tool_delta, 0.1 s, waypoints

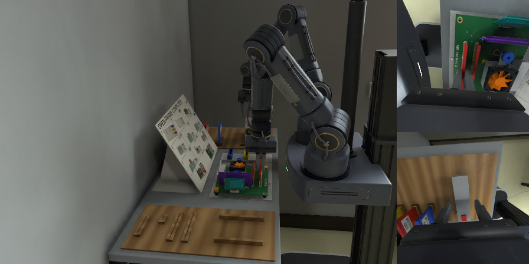R 221 563 1719, 0 100 0, 99 0 -15, 56. L 202 622 1256, 0 100 1, -98 0 18, 6. Base. Camera 679, -2 35 94, 100 5 0

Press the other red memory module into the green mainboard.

R499500500 L501500521501501501494 B500500500
